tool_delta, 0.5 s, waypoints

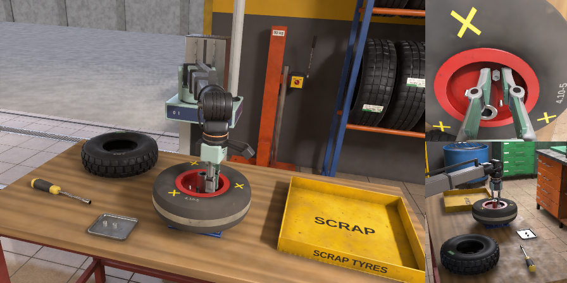R 23 460 779, 0 100 0, -32 0 -95, 15. Base. Camera 586, 2 39 92, 100 -5 0

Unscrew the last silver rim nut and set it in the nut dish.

R501500495500500488499 B500500500
